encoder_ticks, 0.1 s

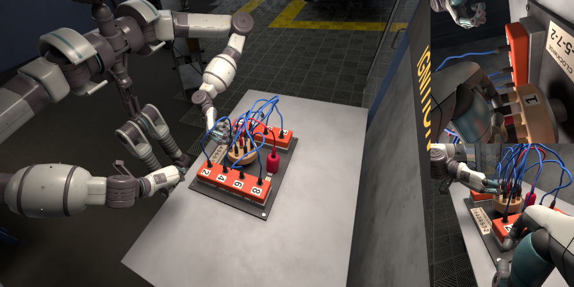R joints 83 84 -102 119 125 -37 -35, 421 -283 123, -29 36 -88, 67 74 8, 7, tips 25 39 133, 26 77 135, 8 55 93. L joints 87 41 -124 130 -35 -63 40, 551 2 137, 94 4 -35, -10 99 -14, 0, tips 20 -46 131, 27 -74 134, 9 -56 78. Torso joints 561. Base. Camera 898 -598 807, -43 57 -70, 87 48 -14
2993,3008,882,3408,3476,1632,1648,7,25,39,133,26,77,135,8,55,93,3041,2516,633,3530,1645,1334,2508,0,20,-46,131,27,-74,134,9,-56,78,561,0,0,2048

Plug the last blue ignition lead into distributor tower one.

2994,3008,883,3410,3473,1633,1651,7,24,39,133,27,78,135,9,54,94,3042,2520,632,3531,1640,1334,2505,0,29,-72,115,33,-48,117,9,-56,78,561,0,0,2048
